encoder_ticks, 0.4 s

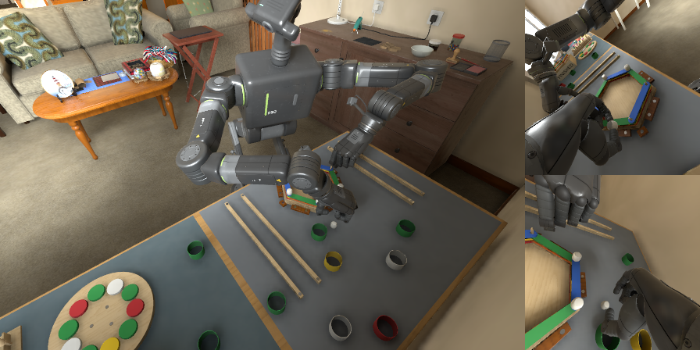R joints 97 26 -71 83 92 -69 -19, 593 -22 48, -1 0 -100, 30 95 -1, 17, tips 17 25 107, 17 69 108, 6 44 74, -9 40 66, -21 39 59. L joints 116 52 -93 122 103 -55 -9, 438 90 69, 0 0 -100, -23 97 0, 5, tips 18 -32 106, 18 -60 108, 7 -45 62, -10 -42 56, -22 -42 51. Torso joints 118. Base. Camera 940 -333 637, -68 20 -70, 31 95 -3
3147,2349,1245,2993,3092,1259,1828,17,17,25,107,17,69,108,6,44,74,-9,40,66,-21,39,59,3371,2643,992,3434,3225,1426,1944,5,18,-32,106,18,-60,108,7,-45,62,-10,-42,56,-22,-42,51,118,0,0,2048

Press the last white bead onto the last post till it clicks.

3134,2338,1239,2972,3069,1282,1833,17,17,24,107,17,69,108,6,43,74,-9,41,66,-21,39,60,3390,2638,972,3520,3107,1451,2158,0,18,-37,104,19,-53,105,7,-45,62,-10,-42,57,-21,-41,52,118,0,0,2048
